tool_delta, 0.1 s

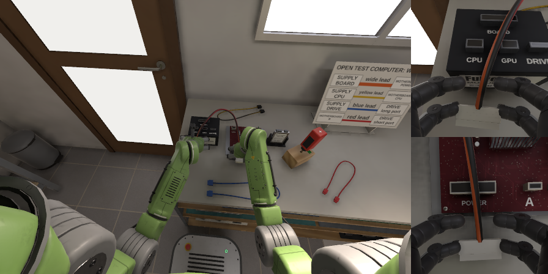R 169 710 394, 3 96 28, 100 0 -9, 31, tips 18 -23 130, 18 23 130, -18 32 132, -18 -31 131. L -45 668 455, 7 72 69, 100 -1 -10, 31, tips 18 23 131, 18 -24 130, -18 -31 132, -18 29 130. Base. Camera 1587, 0 81 58, 100 0 0

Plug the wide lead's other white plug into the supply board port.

R493500509500485501500i500500500m500465481r500534481 L492500510501487500501t500500500i500500500m500534481r500468484 B500500500
